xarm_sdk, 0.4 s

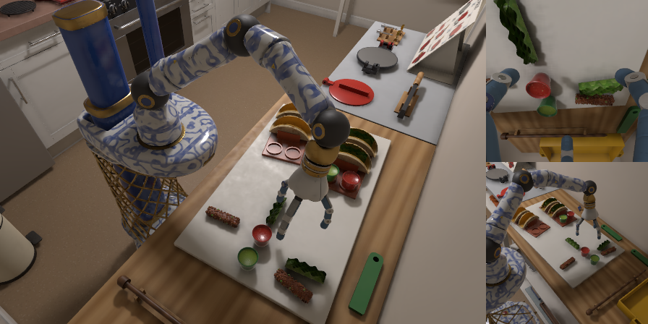R 598 -88 124, -3 -27 -96, 84 -53 12, 129, tips 0 -72 147, 63 37 147, -62 36 147. Base. Camera 715 -507 785, -36 56 -74, 84 55 1
arm.set_servo_cartesian([598.1, -87.6, 124.3, 172.7, 14.3, 55.9])
arm.set_gripper_position(770)
arm.move_thumb(0.0, -72.3, 147.0)
arm.move_index(62.9, 36.6, 146.8)
arm.move_middle(-62.3, 36.2, 147.1)
base.move(0.0, 0.0, 0.0)

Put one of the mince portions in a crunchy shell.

arm.set_servo_cartesian([645.2, -181.5, 119.1, 171.3, 15.5, 52.2])
arm.set_gripper_position(772)
arm.move_thumb(0.0, -72.1, 147.1)
arm.move_index(63.2, 36.7, 146.7)
arm.move_middle(-62.5, 36.2, 147.1)
base.move(-0.1, 0.1, 0.0)
